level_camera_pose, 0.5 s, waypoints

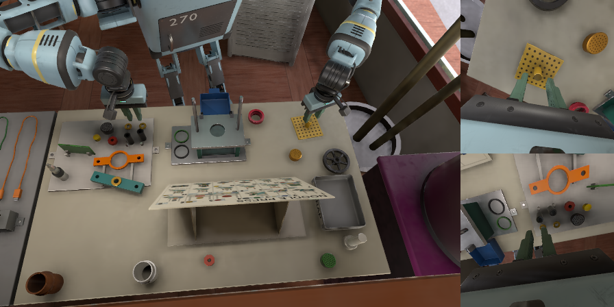R -263 723 475, 0 100 0, -100 0 -8, 17. L 317 810 546, 0 100 0, -91 0 -41, 37. Base. Camera 866, 3 90 44, 100 -4 0
R434681369500600500400500492017 L579702386500600500409500459037 B500500500

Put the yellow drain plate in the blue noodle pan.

L579710386
